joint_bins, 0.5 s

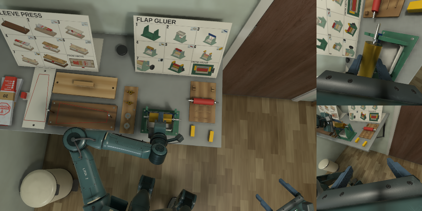R joints 14 59 35 126 -74 98 -11, 356 -314 206, 48 59 -64, 77 -64 -1, 100. L joints 102 44 -98 129 -132 93 10, 486 174 113, 73 20 -65, -63 -17 -76, 43. Torso joints 375. Base. Camera 310 128 1122, 22 7 -97, 34 -94 1

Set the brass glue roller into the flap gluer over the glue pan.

125 125 129 129 126 129 127 232 109 126 111 127 99 120 142 78 131 128 128 128
